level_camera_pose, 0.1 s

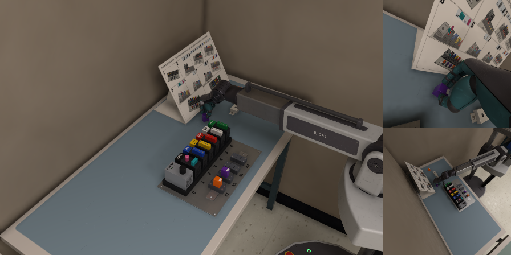R 81 1093 1378, 0 100 0, -41 0 91, 24, tips 15 28 122, 23 67 123, 6 67 122, -9 31 78, -19 33 70. Base. Camera 1142, 1 65 76, 100 -1 0
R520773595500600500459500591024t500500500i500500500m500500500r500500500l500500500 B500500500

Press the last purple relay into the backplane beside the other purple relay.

R521775595500600500460500591019t500504499i500501500m500499500r500500499l501500500
